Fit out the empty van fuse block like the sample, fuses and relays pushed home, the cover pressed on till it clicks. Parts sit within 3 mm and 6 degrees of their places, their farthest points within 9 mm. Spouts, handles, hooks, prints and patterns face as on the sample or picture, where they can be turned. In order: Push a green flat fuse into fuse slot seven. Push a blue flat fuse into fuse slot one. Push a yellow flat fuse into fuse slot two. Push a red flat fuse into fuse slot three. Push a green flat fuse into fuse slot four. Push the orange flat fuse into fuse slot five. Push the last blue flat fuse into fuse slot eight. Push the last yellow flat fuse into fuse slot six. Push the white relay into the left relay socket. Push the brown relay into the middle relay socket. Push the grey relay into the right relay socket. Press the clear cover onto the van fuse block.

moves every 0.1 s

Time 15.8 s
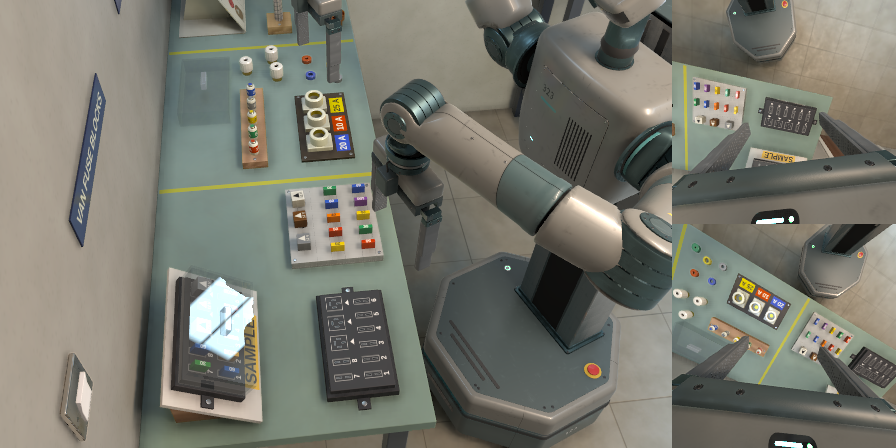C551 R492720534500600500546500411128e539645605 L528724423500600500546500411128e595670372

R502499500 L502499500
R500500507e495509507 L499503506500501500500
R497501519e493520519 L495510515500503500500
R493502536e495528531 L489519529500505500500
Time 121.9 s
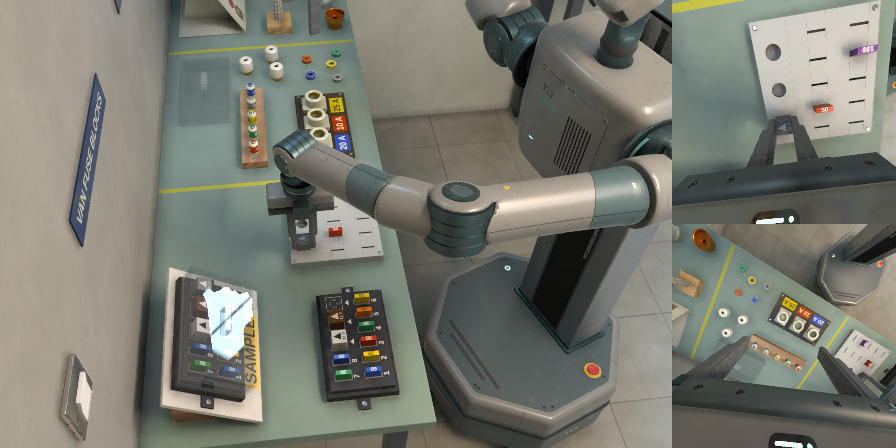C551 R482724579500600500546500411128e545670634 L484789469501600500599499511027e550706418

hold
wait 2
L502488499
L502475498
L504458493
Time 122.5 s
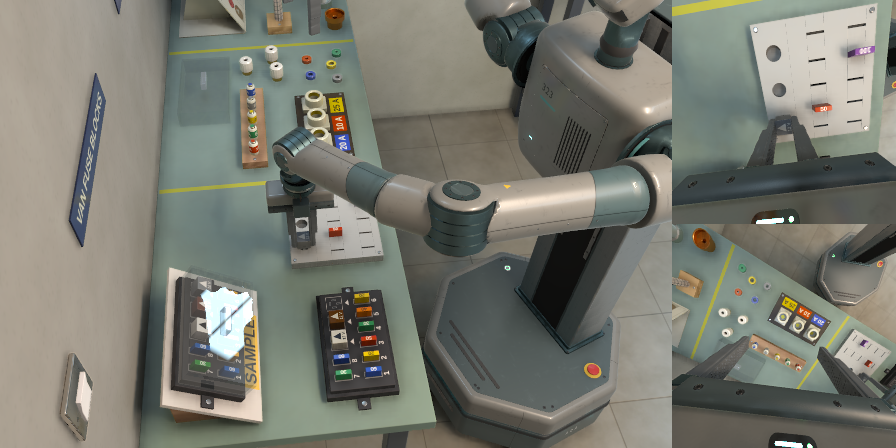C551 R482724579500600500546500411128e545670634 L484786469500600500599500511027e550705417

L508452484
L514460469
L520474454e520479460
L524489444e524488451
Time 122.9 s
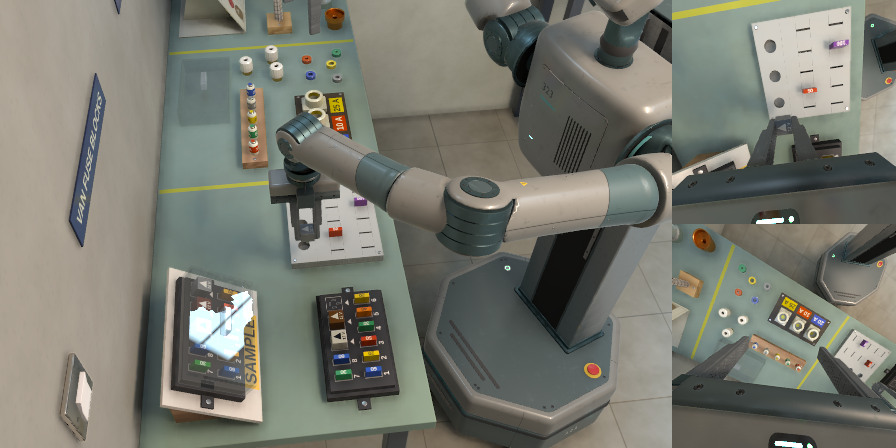C551 R482724579500600500546500411128e545670634 L488773461500600500599500511027e555696409

L526495441e526493450
L526499441e527498451
L526501443
L522510451
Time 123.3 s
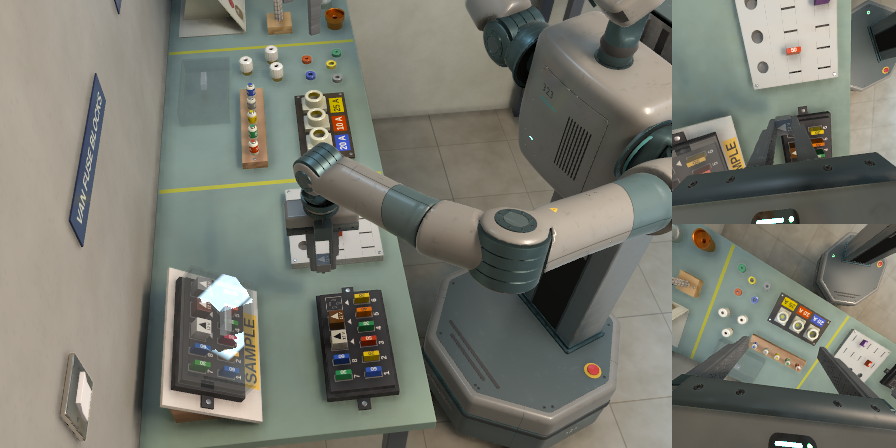C551 R482723579500600500546500411128e545670635 L496772440500600500599500511027e565693391

L518521463
L511525478
L505522490
L502514498
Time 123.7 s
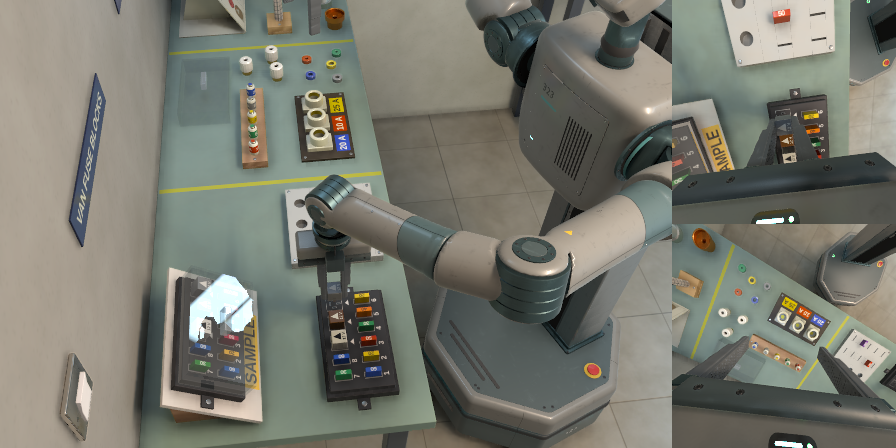C551 R482724579500600500546500411128e545670635 L500780431501600500599499511027e569697383

L501509500
hold
hold
hold
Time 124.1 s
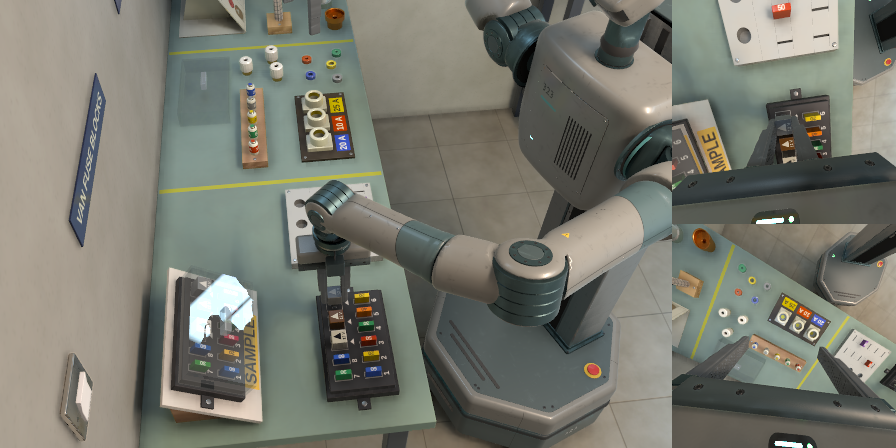C551 R482724579500600500546500411128e545670635 L500782431501600500599500511027e569699383

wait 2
L502502500
L502506500
L502510500
L501511499
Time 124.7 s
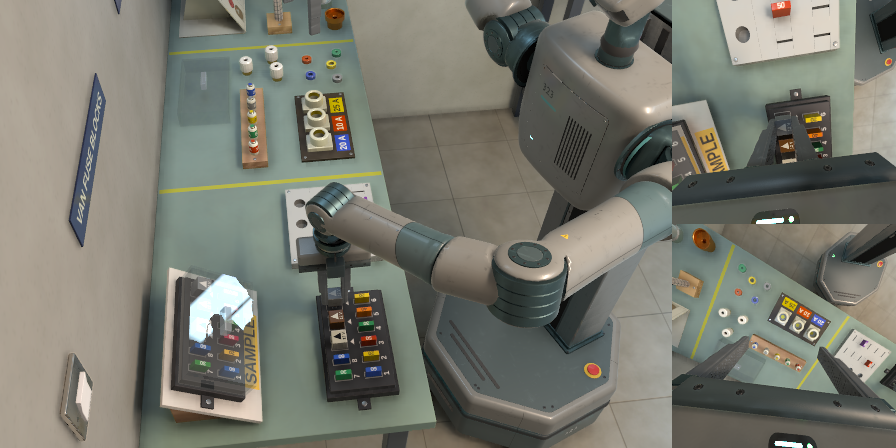C551 R482724579500600500546500411128e545670635 L500784431501600500599499511027e569700383

hold
hold
hold
hold
hold
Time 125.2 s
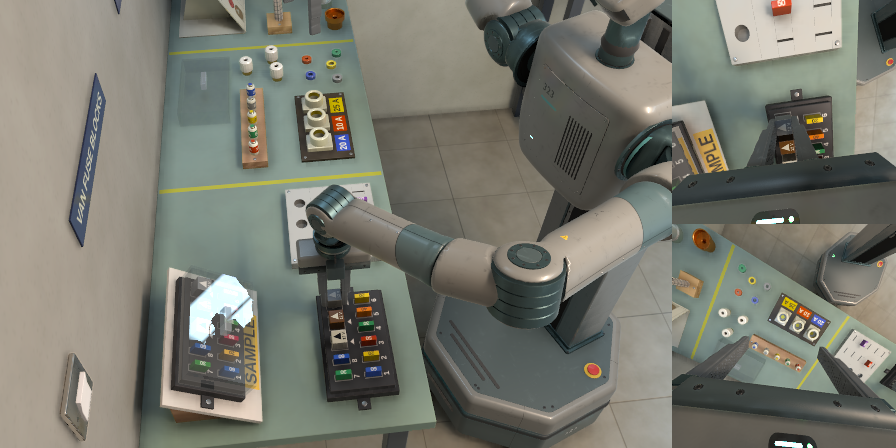C551 R482724579500600500546500411128e545670635 L500785431500600500599500511027e569701383

L501501500
L501499500
L501502500
L501505500
L502506500
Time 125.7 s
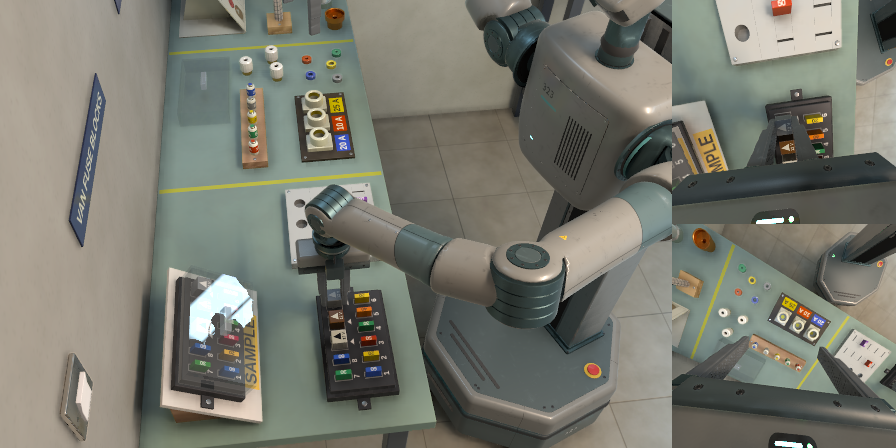C551 R482724579500600500546500411128e545670635 L500785431501600500599499511027e569701383

hold
hold
L502509499
L502513499
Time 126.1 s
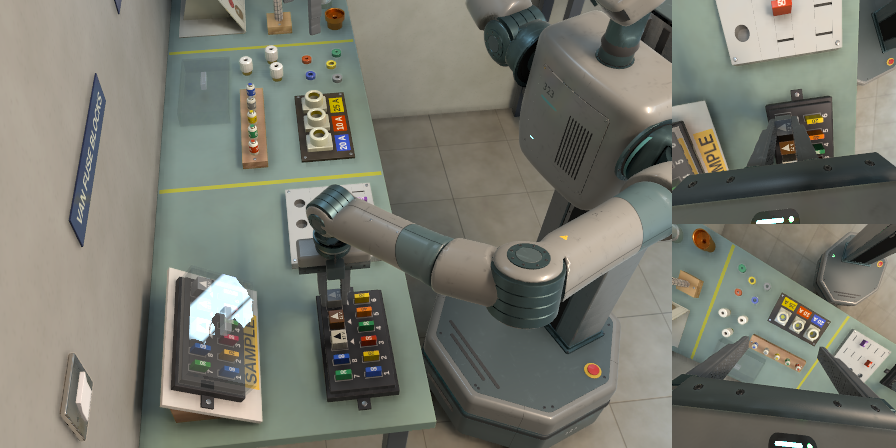C551 R482724579500600500546500411128e545670635 L500785431500600500599500511027e569701383

L502519499
L502524500
L502526499
hold
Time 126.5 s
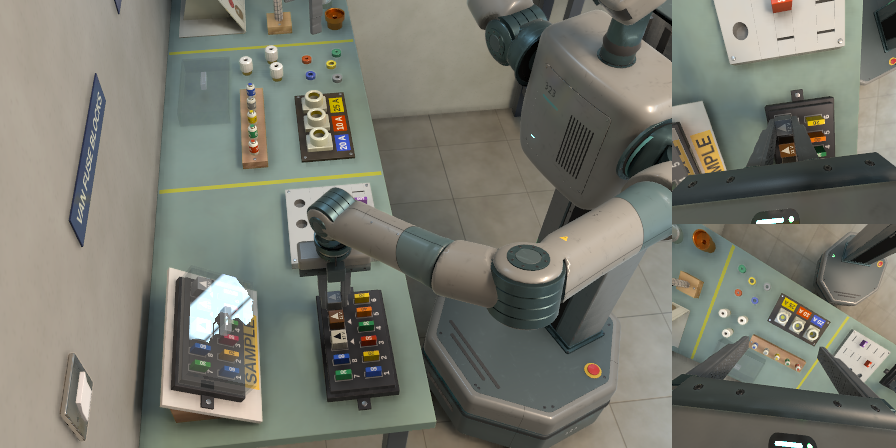C551 R482723580500600500546500411128e545670634 L500787431500600499599500511027e568703383

L502510499
L502500499
L502497499
hold
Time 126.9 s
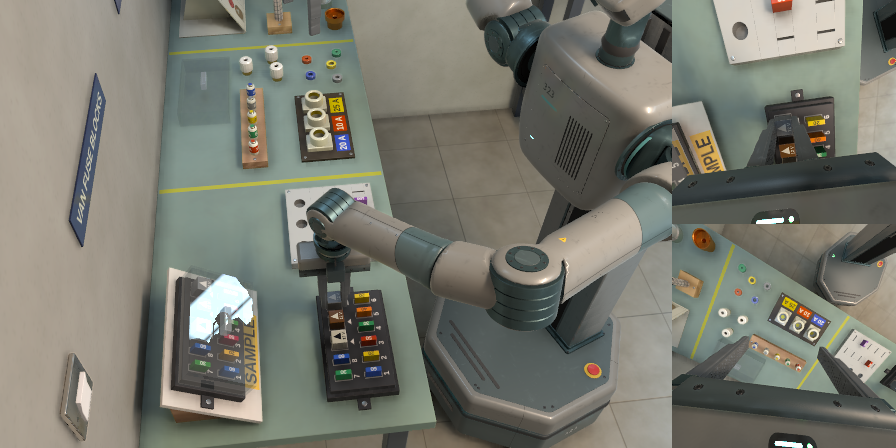C551 R482724579500600500546500411128e545670634 L500787431500600500599500511027e569702383

hold
hold
hold
L502499500
hold
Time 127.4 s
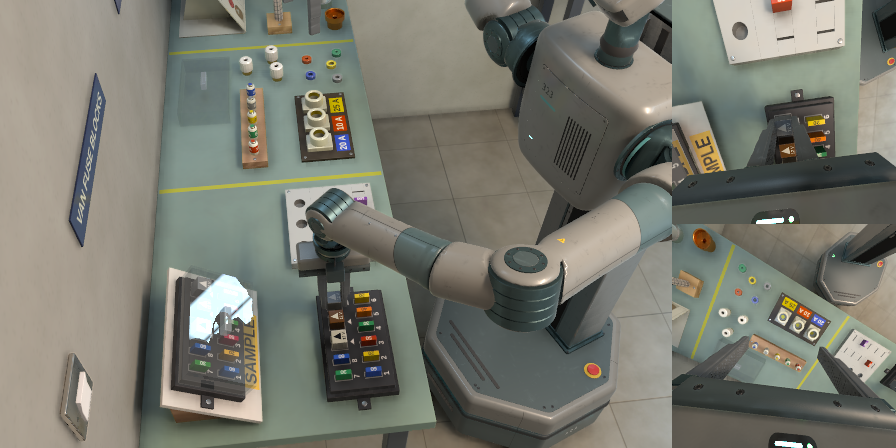C551 R482723579500600500546500411128e545670635 L500787431500600500599500511027e569702383

hold
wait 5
R500500500500499500460 L502499500500500500515
R492505502500495500460
R482512504500489500460 L501497499
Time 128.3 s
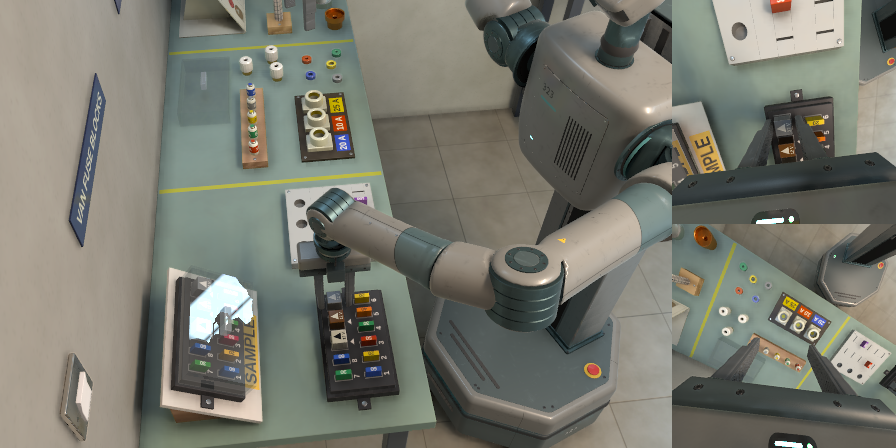C551 R480724580500600500549500413085e545670634 L501787431500600500599500511042e569702383

R468522507500482500460 L501487499
R457530510500477501462 L501473498
R451534512500474501500 L507458494
R449535513500472501500 L514449488
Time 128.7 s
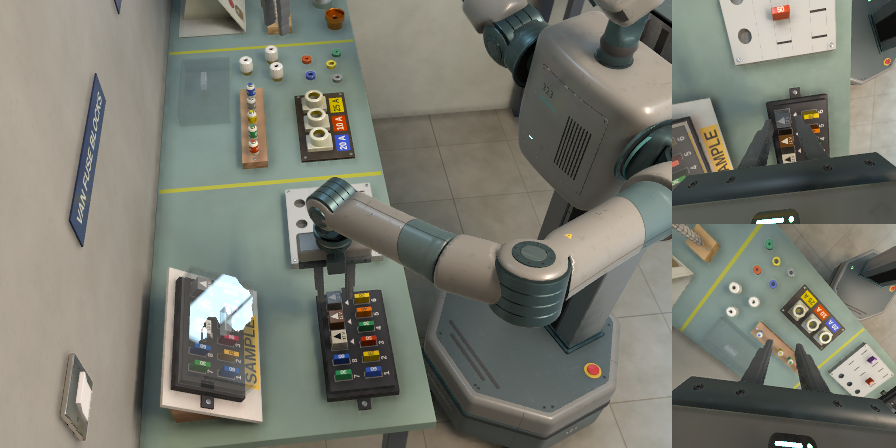C551 R465735583501600500570499429041e537673631 L501778430500600500599500511042e570698382

R449534512500472501500 L525449478
R449534512500471501500 L534455470
R448534512500472502500 L540461464
R448534512500471502500 L542464462e542481468
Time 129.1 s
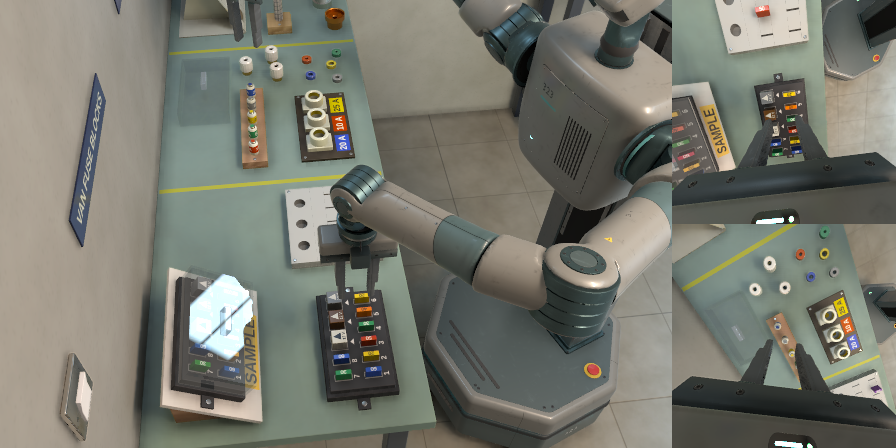C551 R447747587501600500590499456041e527677623 L512762420500600500599500511042e581689373

R447535512500472502500 L543465462e544481470
R447535512500472502500 L543465463
R447535512500472502500 L543466463
R449535511500472501500 L541467464
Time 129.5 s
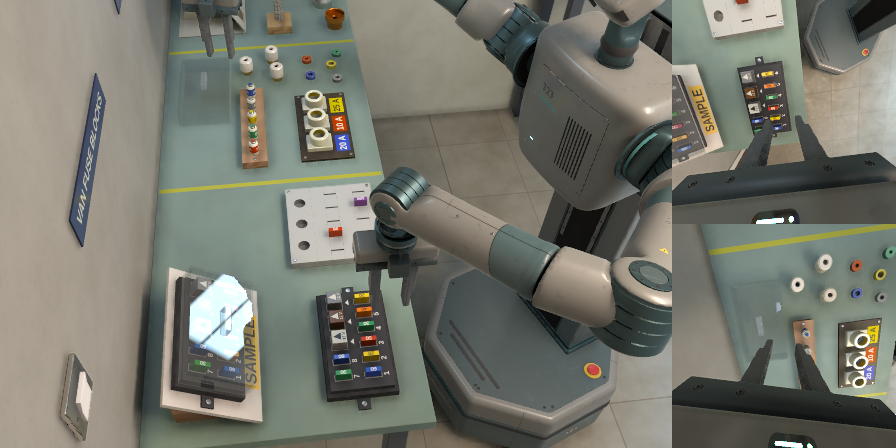C551 R429759592501600499599499488041e514683611 L526751407500600500599500511042e597683363

R455536510500475501500 L535473469
R464536508500480502500 L527479476
R477531505500487502500 L516488486
R489524503e488517483
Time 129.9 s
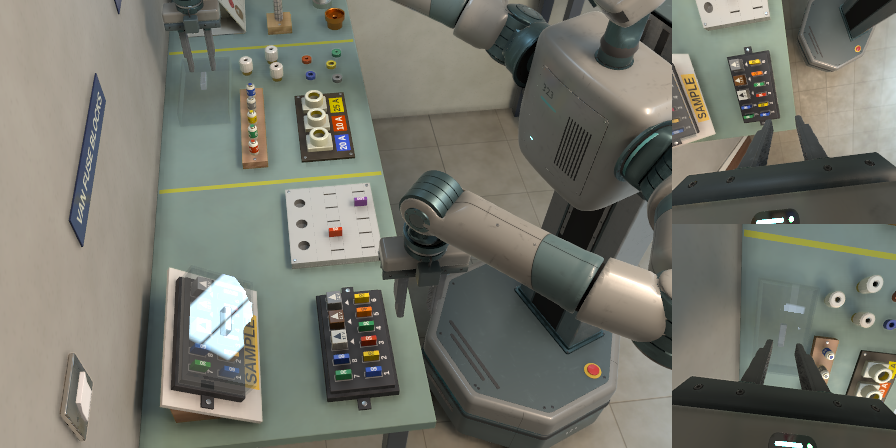C551 R417772594501600499599499510041e502695598 L535744400500600500599500511042e608681357

R497515501e495506489
R501508500
hold
hold
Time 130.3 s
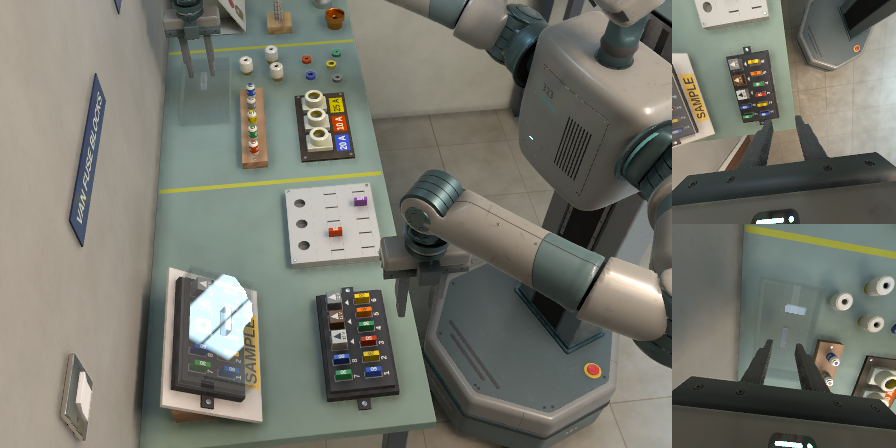C551 R417775594500600499599500511041e501696596 L535744400500600500599500511042e609681357

R501499499
hold
hold
R501503503e496503492
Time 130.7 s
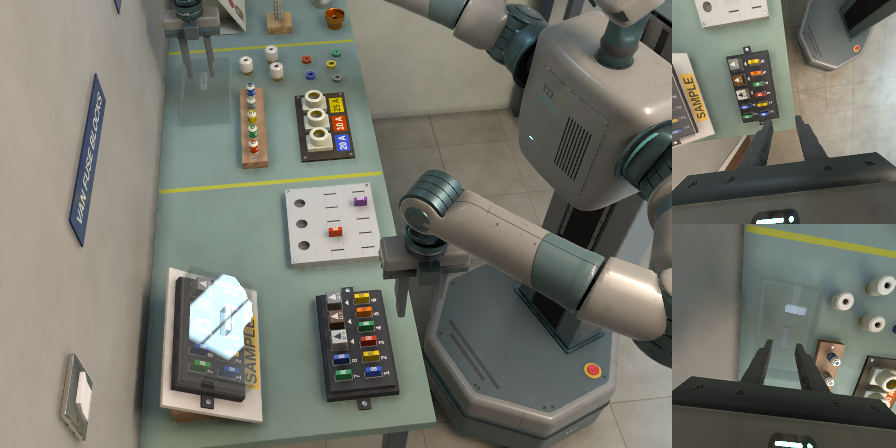C551 R416775594500600499599500511041e501696596 L535744400500600500599500511042e609681357

R501508506500501500500e494501486 L502499499
R501515506e493501482
R501518504e492500478
R502517501e491499475
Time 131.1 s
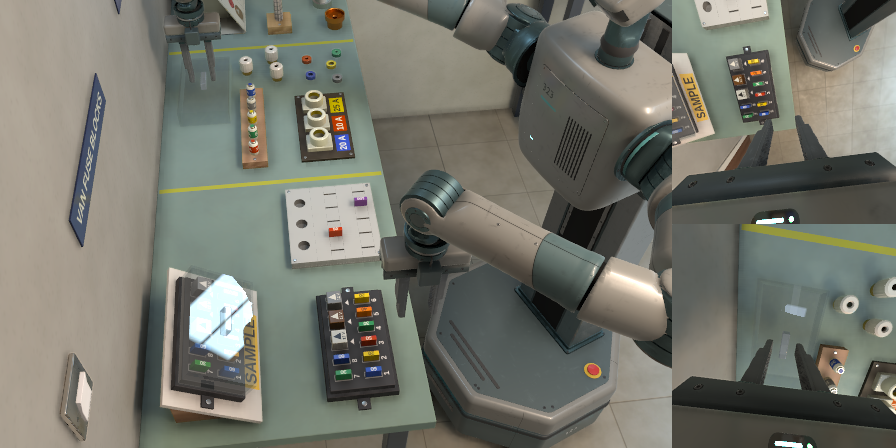C551 R416781596501600499599499510041e500695592 L535744400500600500599500511042e609681357

R502512501501501501500e490497473
Re493498480
R502501500
R502499500
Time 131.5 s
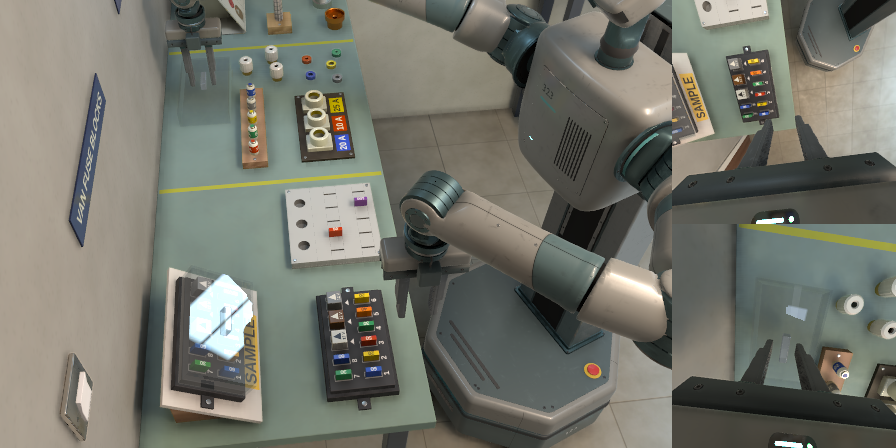C551 R416784596500600500600500510041e498693585 L535744399500600500599500511042e609681357

R502499501500500500460
R502499500500500500460
R502498499500500500479
hold
hold
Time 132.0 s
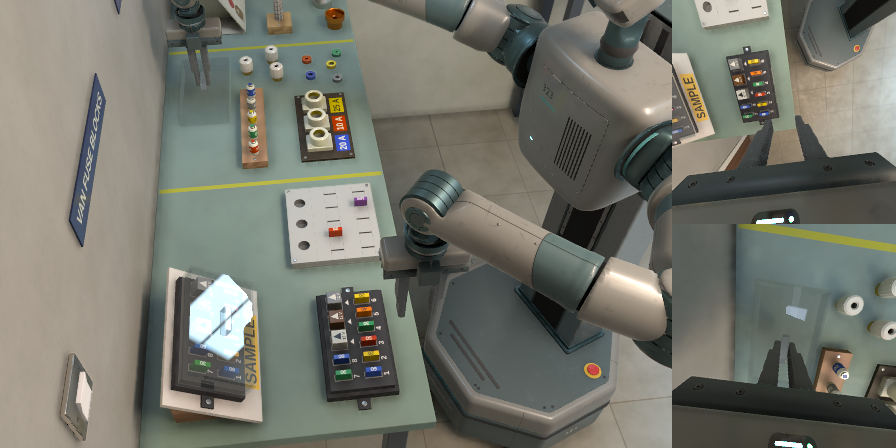C551 R416784596500600500600500510013e498693585 L535744400500600500599500511042e609681357

hold
R502485500
R502470499e502495504
R502450498e505488508
R506439495500501500500e508483511
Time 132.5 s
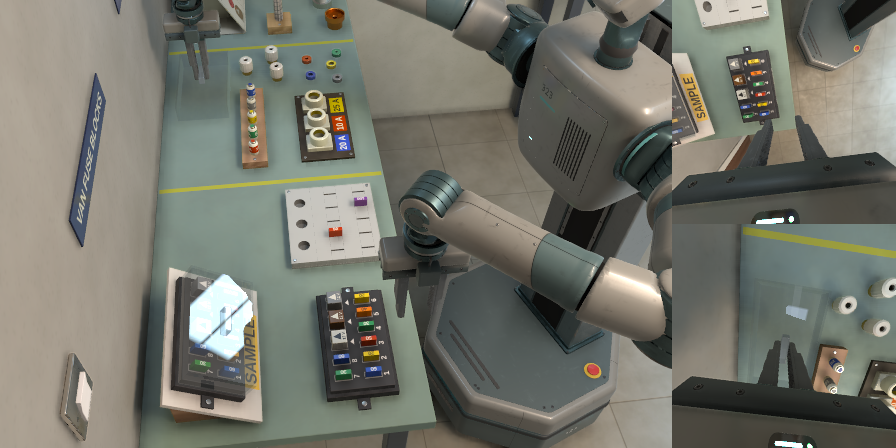C551 R416777596500600500600500510013e499690587 L535744400501600500599500511042e609681357

R515447484500503500500e515473516
R525463470500506500500e520466519
R535481456500508500500e523466522
R540490447499509500500e522468517
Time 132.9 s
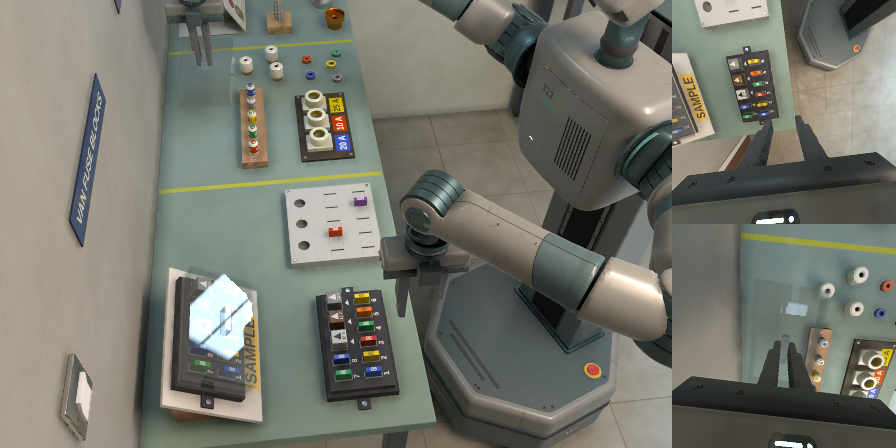C551 R422763588500600501600500504013e506678594 L535744400500600500599500511042e609681357

R543495444499509500500
R544497443499510500500
R544497443500510499500e511480500
R544497442500511499500e508482496
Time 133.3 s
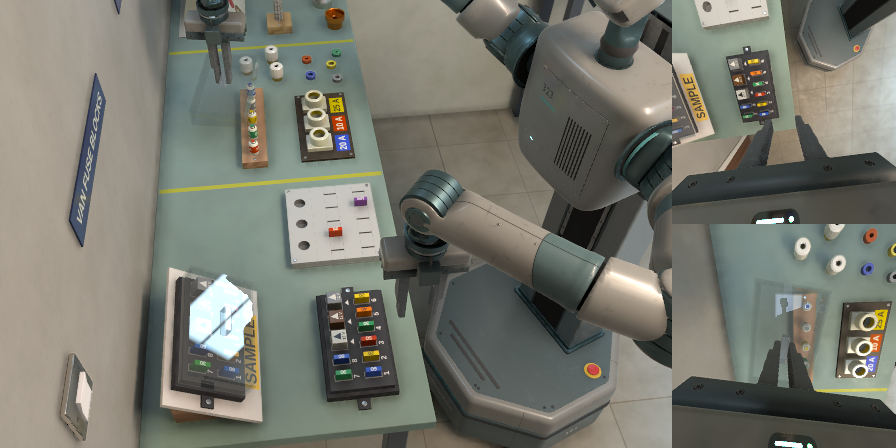C551 R436762569499600500600501492013e514668598 L535744400500600500599500511042e609681357

R544498443499510499500e505488496
R544498443499510499500e504487491
R544498443499510499500e501492491
R544497443500510499500e498494489
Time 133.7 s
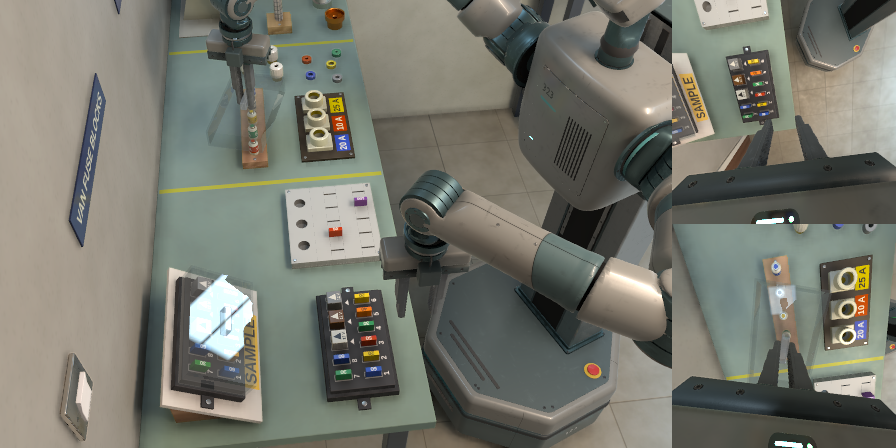C551 R451762550500600500598500480013e516663596 L535744400501600500599500511042e609681357

R544498443500510500500e495498488
R544499443499510500500e493501487
R543499443499511500500e491502484
R543498444499511499500e488506482
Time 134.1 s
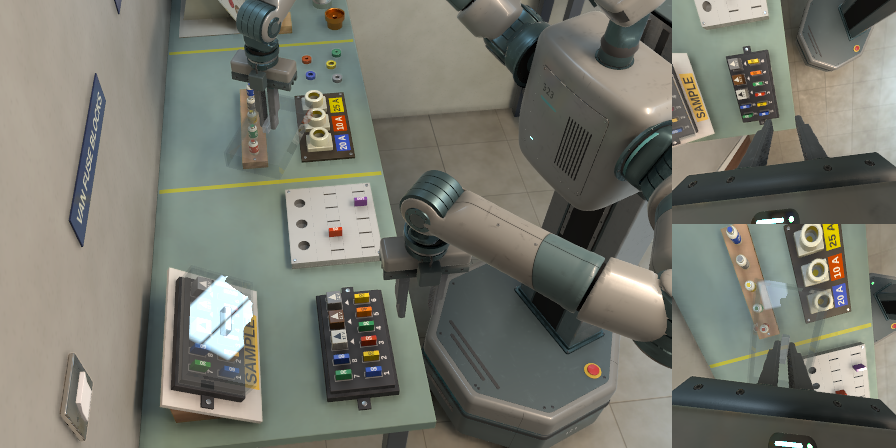C551 R466762530499600500595501468013e515662593 L535744399500600500599500511042e609681357

R543498444499510499500e486508478
R543498444499510499500e486505473
R538498451499509500500e487505473
R531498460500507500500e490502474
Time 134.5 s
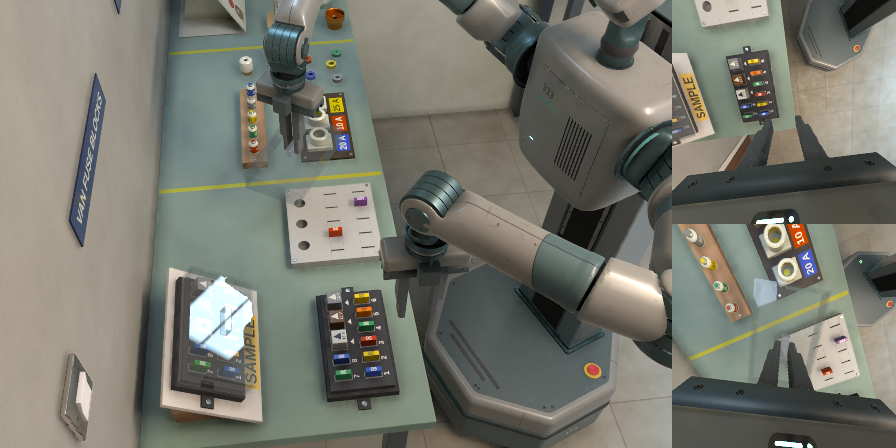C551 R480762511500600500590500457013e511663584 L535744399500600500599500511042e609681357

R520498475500504500500
R511498488500502499500
L501499501
hold
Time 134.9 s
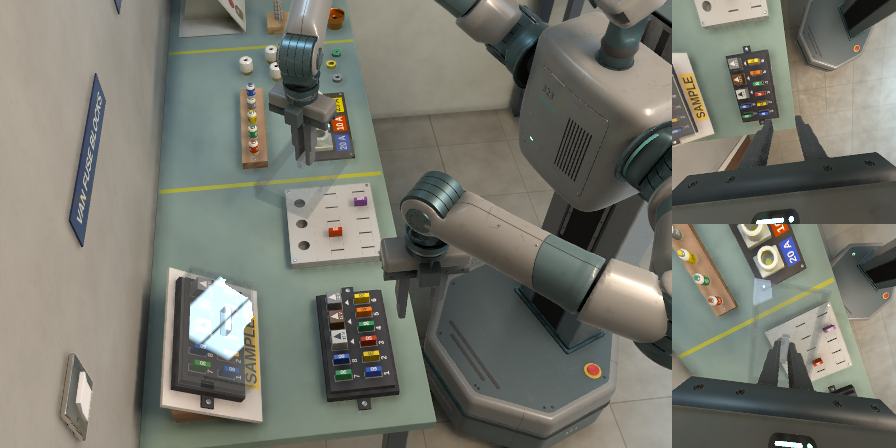C551 R485762505500600500588500453013e510663580 L535744399500600500599500511042e609681357

hold
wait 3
R500499501
hold
hold
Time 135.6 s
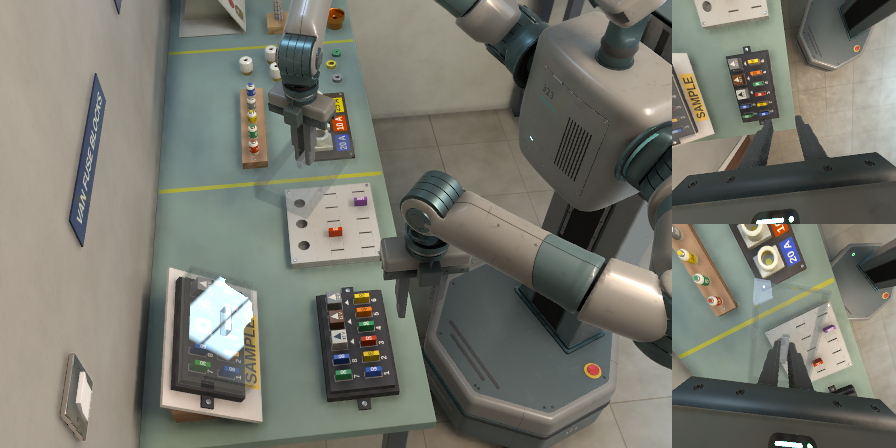C551 R485762505500600500588500453013e510663580 L535744399500600500599500511042e609681357

R501498500
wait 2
B500500501
B500500509
B500500522
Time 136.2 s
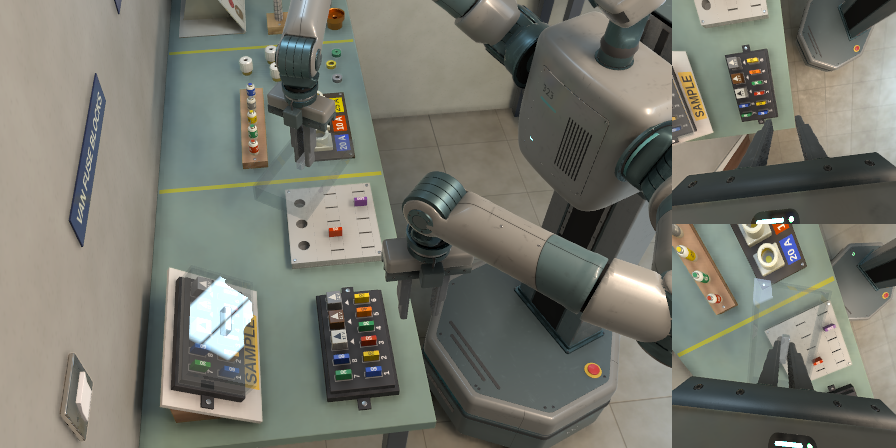C551 R485762503500600500589500455013e509663579 L537744398501600500599500513042e610681357

B500500537
B500500549
B500500560
B500500569
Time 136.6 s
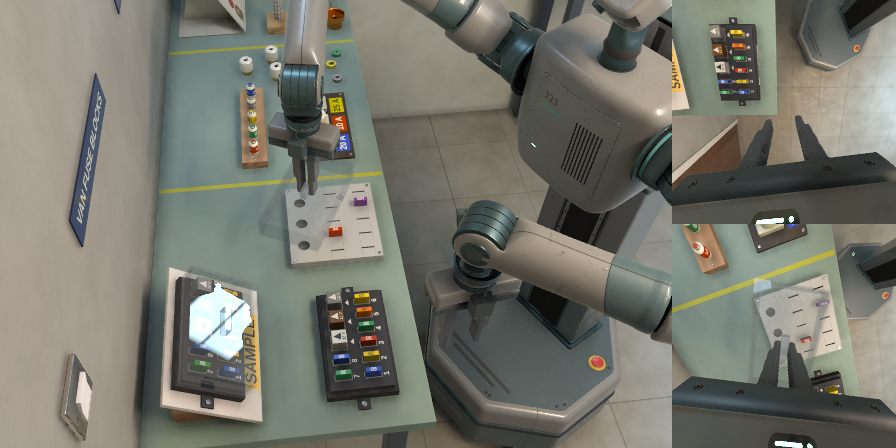C551 R487762480500600500595500468013e501663561 L554744384501600500596500527042e630681354

B500500575
B500500578
B500500579
B500500577
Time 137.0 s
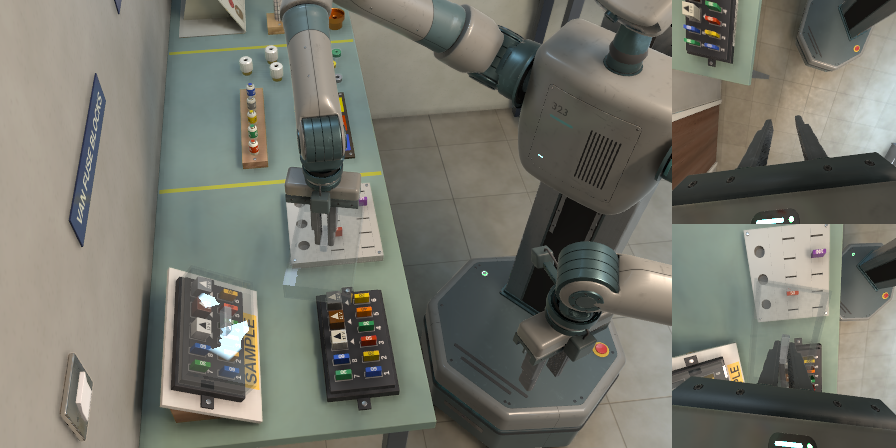C551 R498762446500600501600500490013e493663530 L584744368500600500588500548042e664681356

B500500571
R501498501499500500500 B500500563
B500500553
B500500542
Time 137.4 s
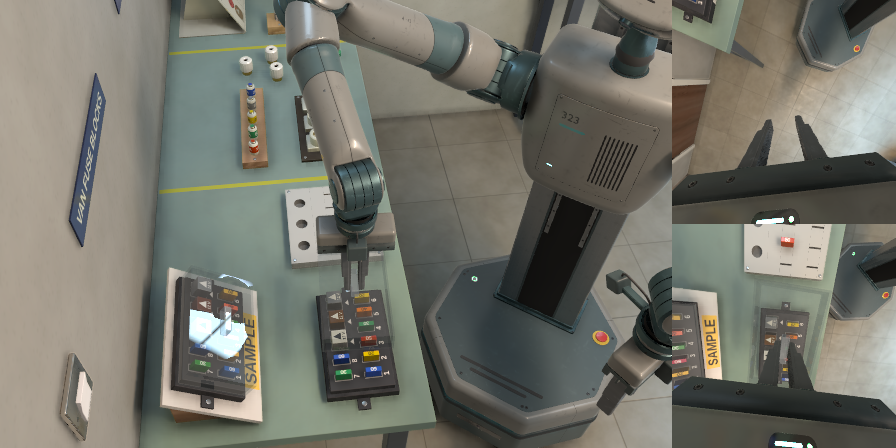C551 R511762423500600500600500507013e492663502 L610744360500600500578500562042e692681363

B500500528
B500500514
hold
hold
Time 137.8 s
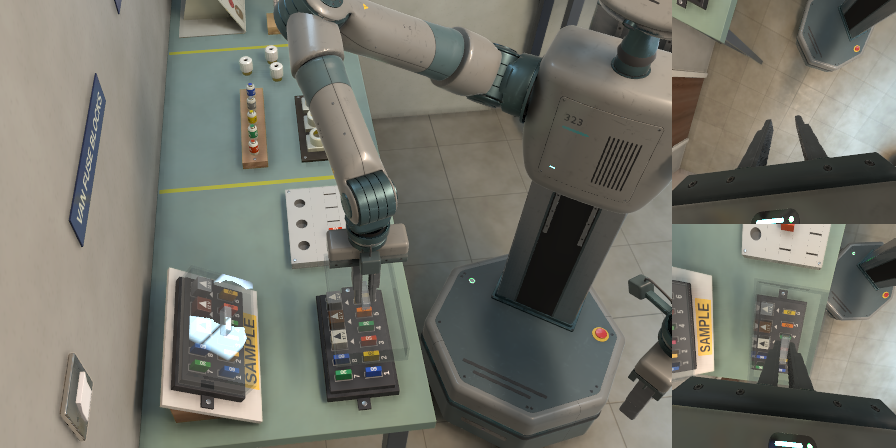C551 R514762418500600500599500511013e492663494 L615744359500600500576500565042e700681366

hold
hold
hold
R497503493
R492509487
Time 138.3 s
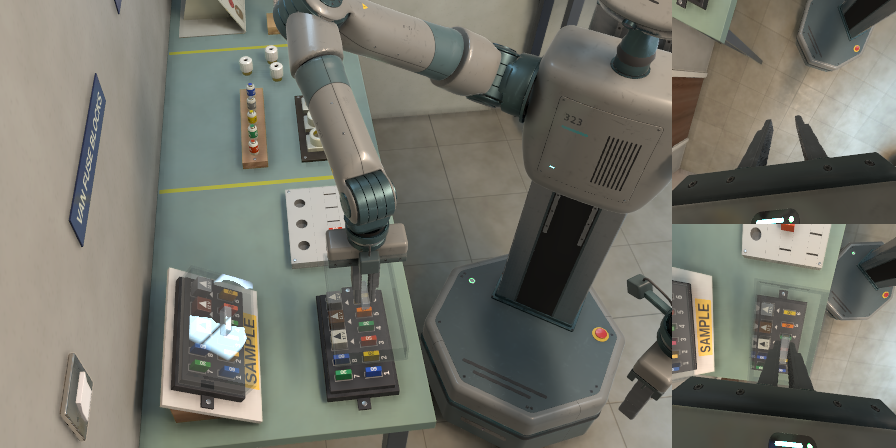C551 R514762417500600500599500511013e492663494 L615744359500600500576500565042e700681366

R490519483
R492526486
R496525492
R499519498
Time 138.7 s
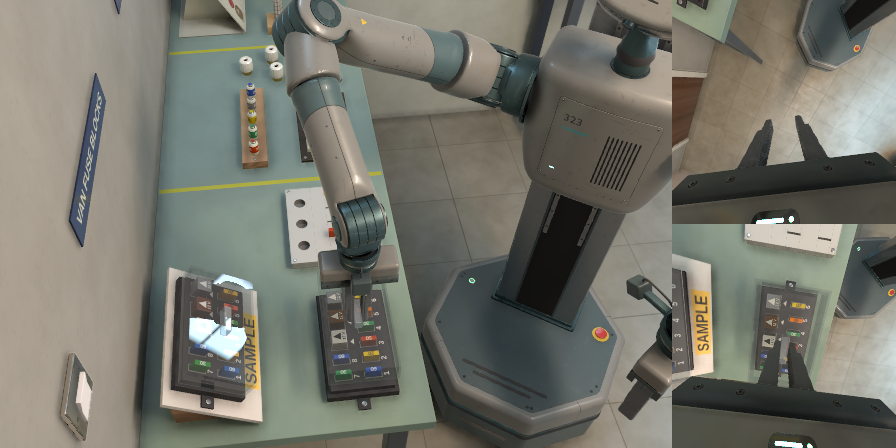C551 R511770412500600500599500511013e492668488 L615744359501600500576500565042e699681366

R501510500
R501505501
R501502501
hold
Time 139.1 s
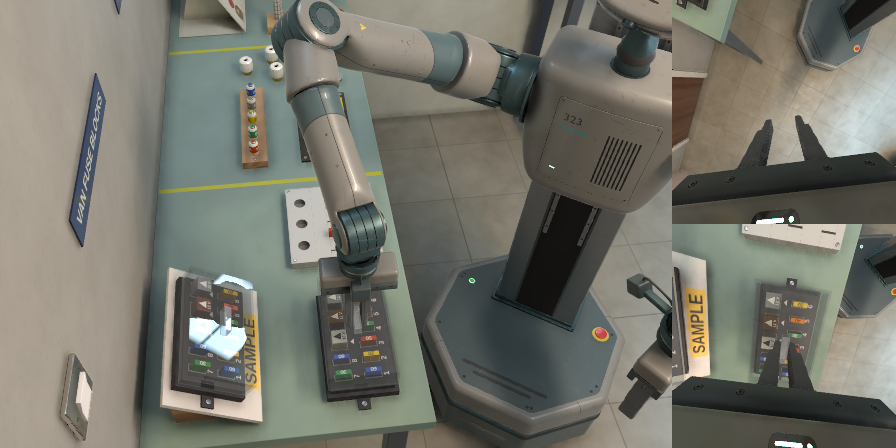C551 R511774412500600500599500511013e491669487 L615744359500600500576500565042e700681366

hold
hold
R501501501
R501503501
R501504501
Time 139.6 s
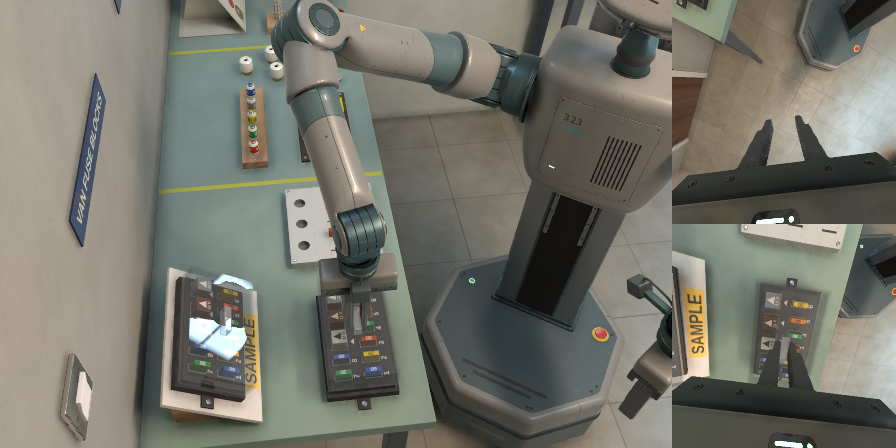C551 R511775412500600500599500511013e491669487 L615744359500600500576500565042e700681366

hold
hold
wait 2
R500499500
R500500500
